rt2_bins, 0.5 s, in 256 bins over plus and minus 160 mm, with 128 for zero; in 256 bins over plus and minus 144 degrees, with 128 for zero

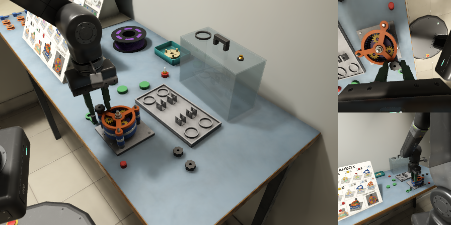R 394 35 84, 0 0 -100, -98 -21 0, 32. Base. Camera 407 -542 567, 22 70 -68, 95 -31 -1

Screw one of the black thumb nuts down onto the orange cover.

0 128 128 128 128 128 183 181 128 128 128
